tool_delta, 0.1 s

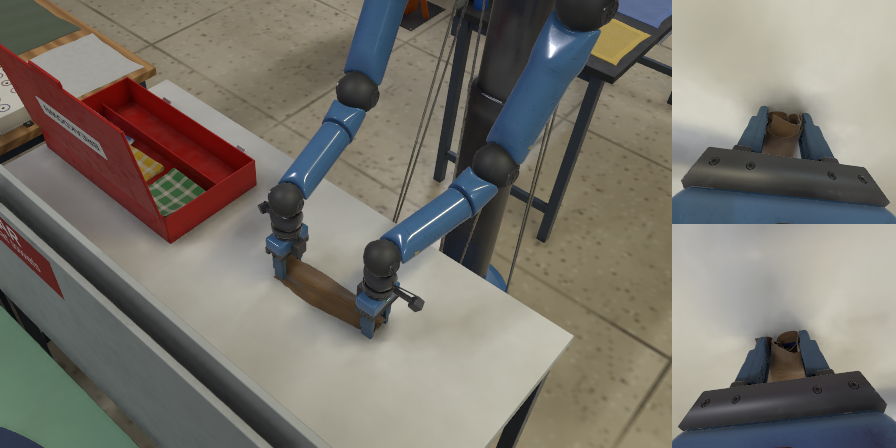R -81 1290 1093, 0 100 1, 65 0 76, 43. L 120 1290 930, 0 100 0, -64 0 -77, 44. Base. Camera 1305, 2 72 69, 100 -3 0

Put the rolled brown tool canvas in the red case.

R500500501500500500493 L500500500500500500491 B500500500
